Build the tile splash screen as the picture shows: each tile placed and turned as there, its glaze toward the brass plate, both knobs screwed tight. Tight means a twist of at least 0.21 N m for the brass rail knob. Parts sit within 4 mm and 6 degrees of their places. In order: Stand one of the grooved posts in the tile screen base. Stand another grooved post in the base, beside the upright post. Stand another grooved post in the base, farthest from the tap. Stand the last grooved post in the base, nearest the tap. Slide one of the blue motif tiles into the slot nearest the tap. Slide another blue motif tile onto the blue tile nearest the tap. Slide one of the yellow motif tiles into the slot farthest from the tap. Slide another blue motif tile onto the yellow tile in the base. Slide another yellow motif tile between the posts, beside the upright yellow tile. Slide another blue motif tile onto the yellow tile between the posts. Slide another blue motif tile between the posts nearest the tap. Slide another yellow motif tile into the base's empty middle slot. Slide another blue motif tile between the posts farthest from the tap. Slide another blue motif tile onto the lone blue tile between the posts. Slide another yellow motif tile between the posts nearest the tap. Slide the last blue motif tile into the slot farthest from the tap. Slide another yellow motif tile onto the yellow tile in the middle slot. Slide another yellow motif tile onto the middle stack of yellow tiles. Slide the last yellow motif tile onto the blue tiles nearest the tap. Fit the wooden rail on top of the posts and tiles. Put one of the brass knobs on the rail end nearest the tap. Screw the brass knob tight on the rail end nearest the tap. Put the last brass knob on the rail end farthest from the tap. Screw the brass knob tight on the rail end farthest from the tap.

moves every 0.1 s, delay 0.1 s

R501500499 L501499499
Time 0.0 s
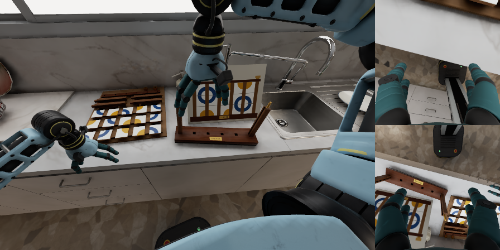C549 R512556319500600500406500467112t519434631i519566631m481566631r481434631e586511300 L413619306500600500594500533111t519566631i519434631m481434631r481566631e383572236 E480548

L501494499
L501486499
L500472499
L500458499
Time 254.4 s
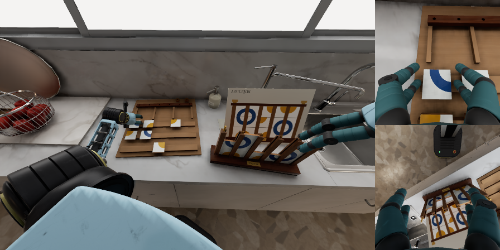C549 R579556278500600500415500553112t519434631i519566631m481566631r481434631e610511208 L422641382498579561600500503066t518541631i519459631m481459631r481541631e416608272 E532549

hold
hold
Lt500495500i500505500m500505500r500495500
hold
Li500505500m500505500
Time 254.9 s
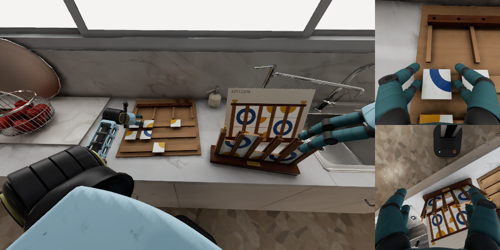C549 R579556278500600500415500553112t519434631i519566631m481566631r481434631e610511209 L422641382499579562600499503065t518540631i519459631m481459631r481541631e416608272 E532549

Lt500497500i500506500m500506500r500493500
Lt500489498i500518497m500518497r500480497
Lt500481496i500528493m500529493r500468493
Lt500502500i500497500m500501500r500498500
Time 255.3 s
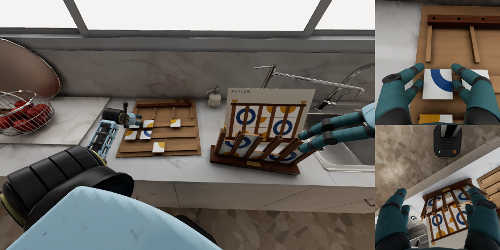C549 R579556278500600500415500553112t519434631i519566631m481566631r481434631e610511209 L422641382499579562600499503042t518530631i519472630m481464631r481536631e416608272 E532549

Lr500500501
Li500483503m500499500
Lm500501500
L500501499500498500500
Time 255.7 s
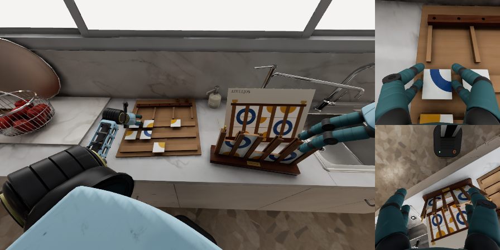C549 R579556278500600500415500553112t519434631i519566631m481566631r481434631e610511209 L422641382499579562600500503051t518535631i519467631m481463631r481536631e416608272 E532549

L500501499500494500500
L499501499500488500500m500503500e507504502
L499501500500482501500r500499501
L499500500500478501500m500504500
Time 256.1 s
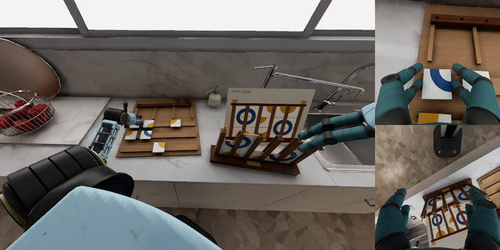C549 R579556278500600500415500553112t519434631i519566631m481566631r481434631e610511209 L422641382495579561600499510054t518535631i519465631m481463631r481536631e417609273 E532549

L499501500501477501500
L499501500501476501500
L499501499500476501500m500504500r500497500
L498502499500476501500
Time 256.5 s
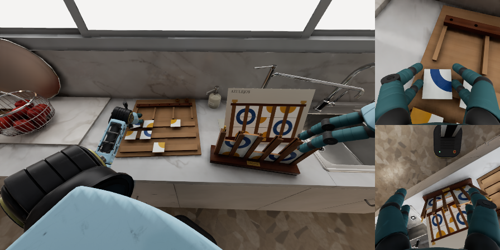C549 R579556278500600500415500553112t519434631i519566631m481566631r481434631e610511209 L421641382480579558594499533054t518535631i519465631m481463631r481537632e422612275 E532549

L498502499500476501500e519506514
L499502499500476500500
L500501499500476500500m500506499r500497500
L500501498500476500500
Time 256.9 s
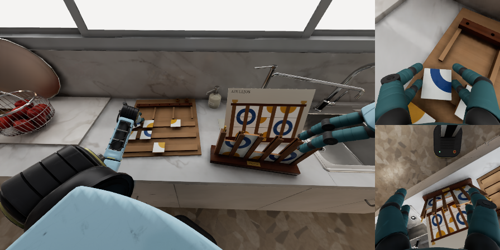C549 R579556278500600500415500553112t519434631i519566631m481566631r481434631e610511209 L421642381466579551583500556054t518535631i519465631m481462631r481536631e428614278 E532549

L500501498500477500500m500506499
L500501498500478501500m500506499
L500501498500481501500r500496499
L500500498500486501500
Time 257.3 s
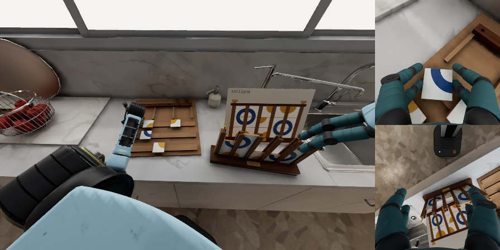C549 R579556278500600500415500553112t519434631i519566631m481566631r481434631e610511209 L420642381454579541567500575054t518535631i519465631m481464631r481537631e435615283 E532549

L500500498500492500500r500495499
L499500499m500505500r500494500
Lr500494500
hold
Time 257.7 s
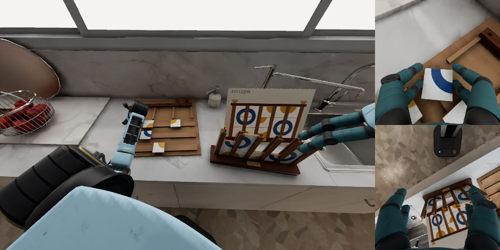C549 R579556278500600500415500553112t519434631i519566631m481566631r481434631e610511208 L420642380450579537559500581054t518535631i519465631m481465631r481537631e438615286 E532549

Lr500493500
L499499499t500499500i500501500m500504500r500496500
L499494499t500494499i500509499m500509499r500490499
L499488499t500488498i500519497m500519497r500481497e496498503
L500481499t500482496i500527493m500529493r500471493e495497506
L500477499t500504501i500494501m500502500r500496500
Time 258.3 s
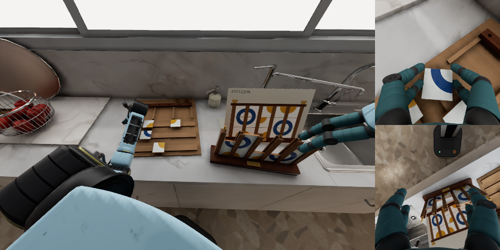C549 R579556278500600500415500553112t519434631i519566631m481566631r481434631e610511208 L420641380450579537559500581041t518530630i519472630m481465631r481537631e438615286 E532549

L500481499
L500488499r500495500
hold
Li500497500m500504500r500494500
